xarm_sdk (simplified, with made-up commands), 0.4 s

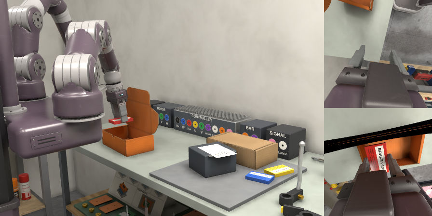R 441 217 120, 15 -1 -99, -8 -100 0, 54. L 340 383 193, 1 1 -100, -100 2 -1, 73. Base. Camera -347 -1039 464, 61 76 -21, 77 -63 -3
right.set_servo_cartesian([440.9, 216.9, 120.2, -179.9, -8.7, -4.8])
right.set_gripper_position(491)
left.set_servo_cartesian([340.2, 382.9, 193.0, -179.6, 0.5, -91.2])
left.set_gripper_position(660)
base.move(0.0, 0.0, 0.0)

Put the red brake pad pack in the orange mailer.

right.set_servo_cartesian([446.6, 213.3, 64.5, -179.9, -8.6, -4.7])
right.set_gripper_position(451)
left.set_servo_cartesian([340.2, 383.2, 192.9, -179.6, 0.6, -91.2])
base.move(0.0, 0.2, 0.0)
